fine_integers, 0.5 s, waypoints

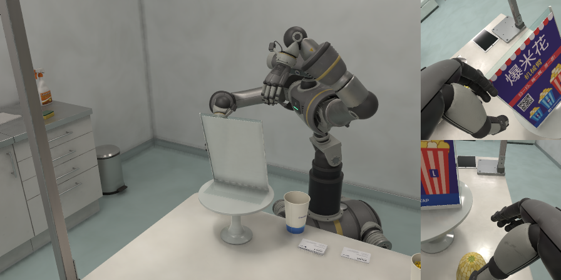R 584 138 259, -25 51 -82, 92 40 -4, 81, tips 13 -10 103, 18 89 104, 3 90 105, -11 90 102, -24 88 86. L 482 425 542, -3 -23 -97, -79 -59 16, 28, tips 13 -19 104, 17 -60 105, 4 -60 105, -10 -60 102, -23 -62 92. Camera 919 1627 930, -18 -91 -38, -98 20 -4
58384,13760,25943,-14320,-21513,-4079,8060,1255,-1037,10328,1773,8900,10427,333,8963,10528,-1053,8991,10217,-2365,8785,8575,48151,42480,54197,26227,-12854,1143,2814,1314,-1925,10404,1717,-5994,10550,364,-6003,10513,-1039,-5990,10182,-2305,-6164,9156

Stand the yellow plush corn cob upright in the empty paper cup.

58627,17360,19803,-12142,-20843,-5064,8060,1252,-1034,10329,1776,8898,10428,329,8961,10529,-1056,8989,10218,-2368,8783,8577,48152,42482,54240,26225,-12851,1135,2826,1311,-1934,10404,1754,-5970,10519,361,-6008,10510,-1035,-5908,10176,-2264,-6198,9123
